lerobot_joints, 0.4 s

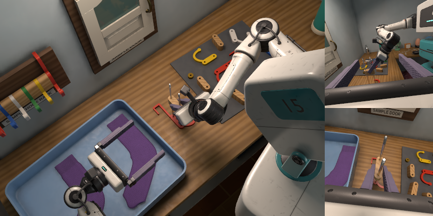R joints 86 27 -101 118 -139 95 110, 506 -117 158, 64 -18 -75, -27 -96 0, 23. L joints 40 34 -20 83 -53 89 -69, 463 100 316, -19 -98 -7, -98 19 -1, 128. Torso joints 404. Base. Camera 98 384 1331, 33 -34 -88, -81 -59 -8
{"right_j1.pos": 86.0, "right_j2.pos": 27.1, "right_j3.pos": -101.1, "right_j4.pos": 118.4, "right_j5.pos": -138.5, "right_j6.pos": 94.8, "right_j7.pos": 109.9, "right_grip.pos": 18, "left_j1.pos": 39.6, "left_j2.pos": 33.6, "left_j3.pos": -20.3, "left_j4.pos": 82.9, "left_j5.pos": -52.8, "left_j6.pos": 88.9, "left_j7.pos": -68.8, "left_grip.pos": 100, "t1.pos": 403.8, "forward.pos": 0.0, "left.pos": 0.0, "turn_left.pos": 0.0}

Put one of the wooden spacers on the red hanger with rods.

{"right_j1.pos": 79.1, "right_j2.pos": 25.2, "right_j3.pos": -107.9, "right_j4.pos": 113.0, "right_j5.pos": -147.6, "right_j6.pos": 89.2, "right_j7.pos": 113.9, "right_grip.pos": 0, "left_j1.pos": 40.0, "left_j2.pos": 33.7, "left_j3.pos": -20.3, "left_j4.pos": 83.0, "left_j5.pos": -52.7, "left_j6.pos": 88.9, "left_j7.pos": -68.2, "left_grip.pos": 100, "t1.pos": 398.7, "forward.pos": -0.2, "left.pos": 0.0, "turn_left.pos": 0.0}
